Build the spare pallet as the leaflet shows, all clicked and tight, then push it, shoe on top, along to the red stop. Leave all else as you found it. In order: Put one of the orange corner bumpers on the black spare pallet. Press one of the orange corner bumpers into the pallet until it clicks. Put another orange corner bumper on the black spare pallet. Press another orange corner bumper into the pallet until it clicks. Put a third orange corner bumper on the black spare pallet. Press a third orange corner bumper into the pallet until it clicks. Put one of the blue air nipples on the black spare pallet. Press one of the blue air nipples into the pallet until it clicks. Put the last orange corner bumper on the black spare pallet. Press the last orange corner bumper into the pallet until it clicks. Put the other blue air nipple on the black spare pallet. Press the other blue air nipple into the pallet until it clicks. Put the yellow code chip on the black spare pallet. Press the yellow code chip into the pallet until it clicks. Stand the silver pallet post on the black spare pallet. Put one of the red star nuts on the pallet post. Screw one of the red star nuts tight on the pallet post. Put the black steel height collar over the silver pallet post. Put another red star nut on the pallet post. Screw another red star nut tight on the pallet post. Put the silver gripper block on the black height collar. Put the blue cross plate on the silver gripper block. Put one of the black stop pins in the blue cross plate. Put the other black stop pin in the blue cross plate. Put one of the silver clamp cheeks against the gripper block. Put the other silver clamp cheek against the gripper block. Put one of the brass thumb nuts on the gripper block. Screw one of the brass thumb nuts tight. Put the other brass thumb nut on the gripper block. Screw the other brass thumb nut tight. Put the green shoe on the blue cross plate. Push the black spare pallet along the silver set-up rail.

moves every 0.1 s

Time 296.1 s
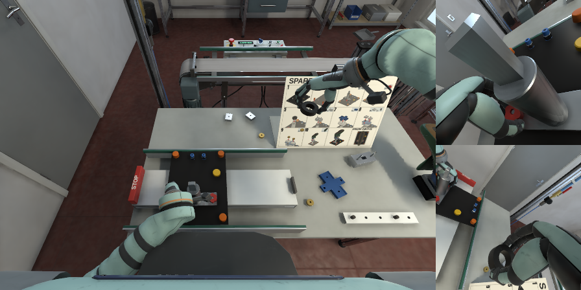C556 R560594348500600500413500550038t513513604i518563605m503564605e621558279 L465657307506600501551497414026t513480604i520442605m505442605e418623237 E500554

L500499499503552500500
L499499499503553500500t501486497i499508498m500508498e427454546
L499499499503553499500
L499499499502553499500
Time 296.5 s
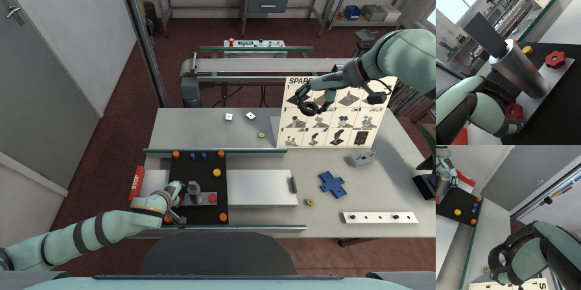C556 R560594348500600500414500550038t513513604i518563605m503564605e622558279 L466657307506600501473503404025t513479604i520443605m505442605e388605256 E500554

L500499499502553499500
L499499499502550499500t500490498i500505499m500506498e482445551
L498498499502530499500t500496500i500501500m500502500
Lt500501500i500499500m500499500
